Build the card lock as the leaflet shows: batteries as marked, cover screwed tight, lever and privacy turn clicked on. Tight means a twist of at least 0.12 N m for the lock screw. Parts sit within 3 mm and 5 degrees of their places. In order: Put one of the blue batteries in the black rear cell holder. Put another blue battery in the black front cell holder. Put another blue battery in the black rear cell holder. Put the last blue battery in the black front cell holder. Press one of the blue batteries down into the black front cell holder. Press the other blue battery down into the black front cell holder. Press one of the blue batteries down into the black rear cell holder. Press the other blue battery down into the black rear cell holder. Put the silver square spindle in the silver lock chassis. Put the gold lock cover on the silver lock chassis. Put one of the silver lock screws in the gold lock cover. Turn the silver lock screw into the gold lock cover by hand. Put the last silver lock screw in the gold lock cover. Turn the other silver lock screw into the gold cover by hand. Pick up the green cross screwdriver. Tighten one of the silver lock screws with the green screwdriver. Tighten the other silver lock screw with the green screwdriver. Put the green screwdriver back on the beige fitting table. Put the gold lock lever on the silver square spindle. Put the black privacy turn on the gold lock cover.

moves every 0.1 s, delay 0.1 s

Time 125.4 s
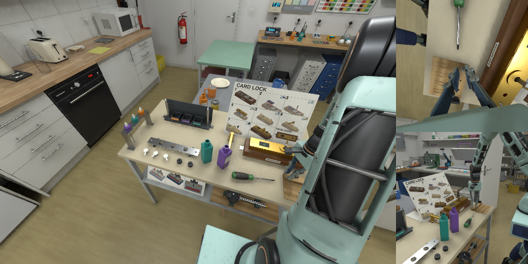C547 R602656329501600500482500598018e556518296

R499505500500500501500
R499508500
R499509500
R499507500
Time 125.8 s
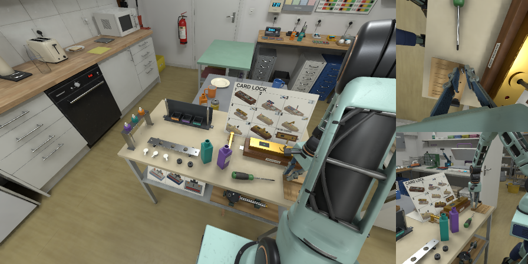C547 R601658329500600500482500598018e557519297

R499505500
hold
hold
hold
hold
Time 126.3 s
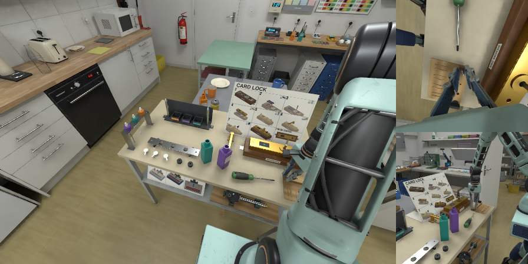C547 R601659329500600500482500598018e557520298

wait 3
R500502500500500500491
R500502500500500500491
R500502500500500500491
R500502500500500500489
hold
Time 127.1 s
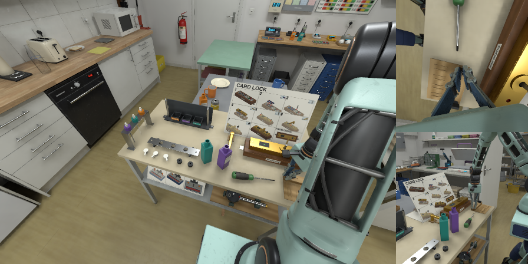C547 R601659329500600500482500598009e557520297

hold
hold
R500501500
R500500500
R500497500
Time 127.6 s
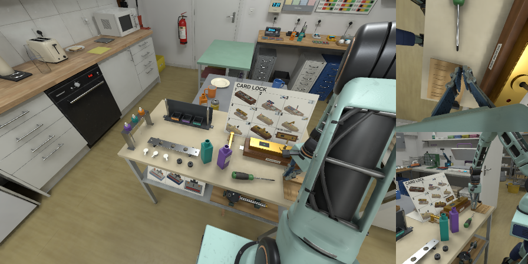C547 R601660329500600500482500598008e557520298

R499494500500502502500
R498492501499506505500
R497494503499510509500
R495497504499516514500e514509506
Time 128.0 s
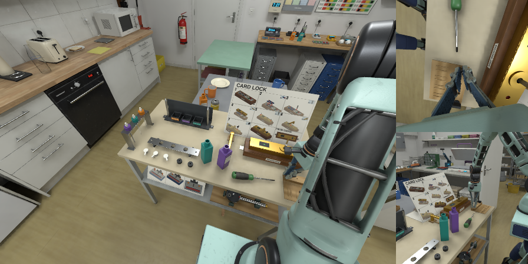C547 R601657329497600500486500599008e557520297

R494499505499519517500e520512506
R494500506501520517500e525512503
R494503505502519516500
R496506503503516514500
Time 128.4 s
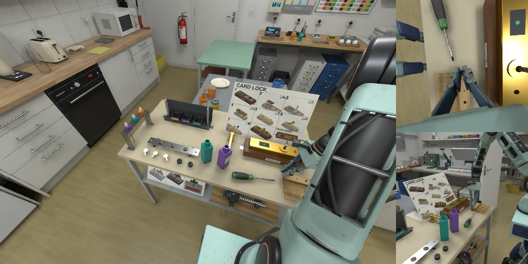C547 R598657331472596505516500599008e565524299

R497508502503512510500
R499508501502508506500
R499506500501504503500
hold
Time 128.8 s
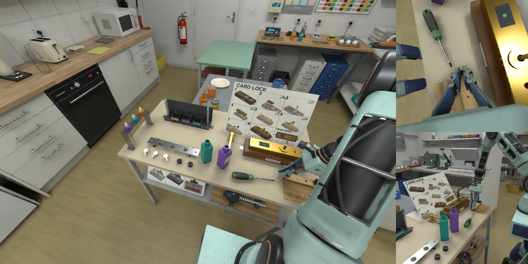C547 R597660332460591513532500595008e574529299

hold
R500500499500500500500
hold
hold
hold
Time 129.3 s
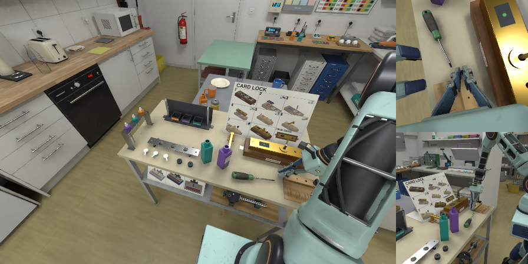C547 R597660332460591514532500595008e575529298

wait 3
R502500500
R503501500
R503501499
R503500499
R502499500498500496500
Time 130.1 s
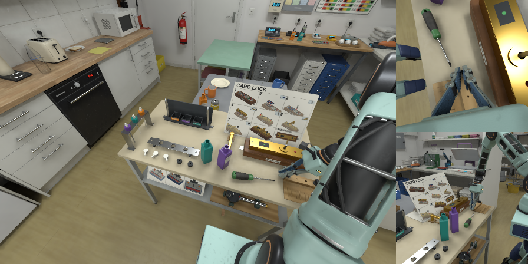C547 R598661332460591514532500595008e575529298

R500498500497500492500
R501497500497500489500
R502497499497500490500
R503498499497500490500
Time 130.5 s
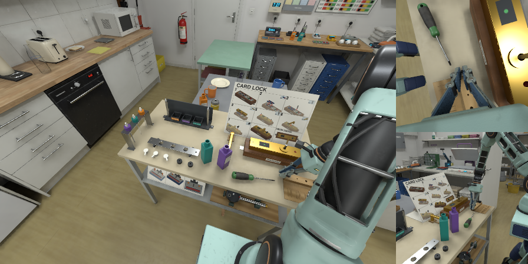C547 R598660332467594511532500595008e570526299

R503498499496500490500
R504497499496500490500
R504498499497500490500
R504498499497500489500
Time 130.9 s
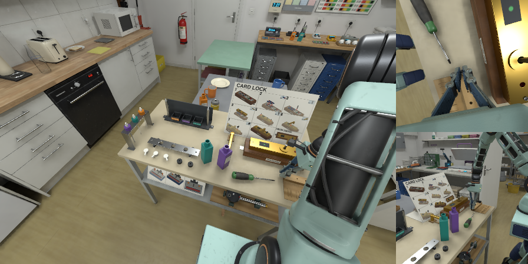C547 R598659332481598506532500595008e561523300

R504499499497500490500
R503499499497500492500
R504499499498500493500
R504499499
